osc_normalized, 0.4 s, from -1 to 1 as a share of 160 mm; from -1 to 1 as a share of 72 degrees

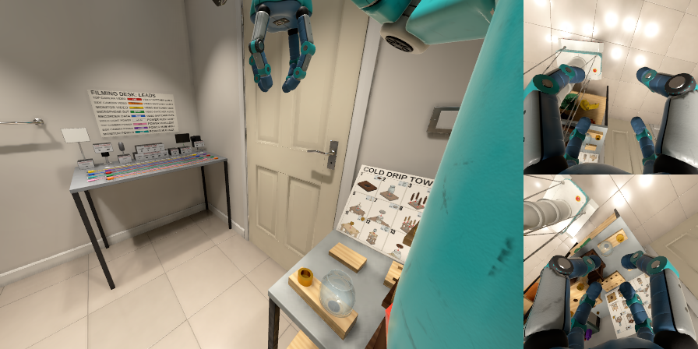R 316 -321 523, 0 0 -100, -1 -100 0, 35, tips 0 -24 123, 25 0 123, 0 25 124, -24 0 123. L 308 321 526, 0 0 -100, 63 77 0, 77, tips 0 45 123, 45 0 123, 0 -46 123, -46 0 123. Base. Head -50 20. Camera 138 -71 480, 60 -72 -34, -76 -64 0

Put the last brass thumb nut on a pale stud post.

[-0.001, -0.001, 0.001, 0.000, 0.000, 0.000, 0.44, 0.000, 0.000, 0.000, 0.000, 0.000, 0.000, 0.000, 0.000, 0.000, 0.000, 0.000, 0.000, 0.006, -0.001, 0.001, 0.000, 0.000, 0.000, -0.23, 0.000, 0.000, 0.000, 0.000, 0.000, 0.000, 0.000, 0.000, 0.000, 0.000, 0.000, 0.000, -0.160, 0.035, -0.056, 0.000, 0.000]
